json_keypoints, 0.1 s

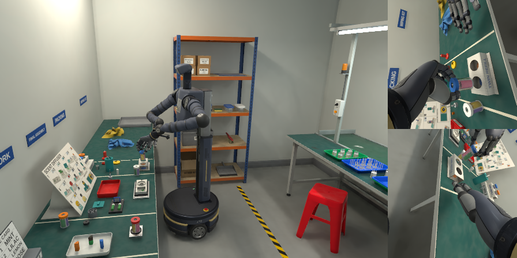R 362 64 856, 15 -10 -98, 55 84 0, 28, tips 55 104 74, 27 143 97, 4 150 106, -18 145 97, -40 123 85. L 469 325 934, 48 19 -86, -38 93 0, 35, tips 15 -22 124, 21 -72 125, 4 -72 125, -13 -66 122, -28 -69 109. Base. Camera 630 2073 1620, -28 -92 -29, -96 29 2
{"right": {"points": [343.6, 75.9, 974.1, 348.8, 43.7, 856.2, 374.8, 83.6, 856.1], "thumb": [55.5, 104.1, 74.3], "index": [26.9, 143.5, 96.5], "middle": [4.4, 150.0, 106.4], "ring": [-17.8, 145.1, 97.4], "little": [-39.9, 122.7, 85.0]}, "left": {"points": [411.1, 301.6, 1036.9, 458.2, 350.4, 934.2, 478.9, 299.4, 934.2], "thumb": [15.1, -22.2, 124.1], "index": [21.2, -72.2, 125.4], "middle": [3.9, -72.2, 125.4], "ring": [-12.7, -66.4, 121.7], "little": [-27.6, -68.9, 109.0]}, "base": [0.0, 0.0, 0.000]}

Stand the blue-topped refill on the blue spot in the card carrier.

{"right": {"points": [343.7, 75.9, 974.0, 348.9, 43.6, 856.1, 375.0, 83.6, 856.0], "thumb": [55.3, 104.0, 74.4], "index": [26.8, 143.5, 96.5], "middle": [4.4, 153.2, 102.1], "ring": [-17.9, 145.0, 97.5], "little": [-39.9, 122.7, 84.8]}, "left": {"points": [421.8, 307.4, 1024.5, 463.5, 345.5, 916.7, 478.7, 308.3, 916.9], "thumb": [16.1, -37.8, 120.9], "index": [20.8, -62.3, 123.5], "middle": [4.1, -65.8, 123.6], "ring": [-12.7, -66.4, 121.8], "little": [-27.7, -68.9, 109.0]}}
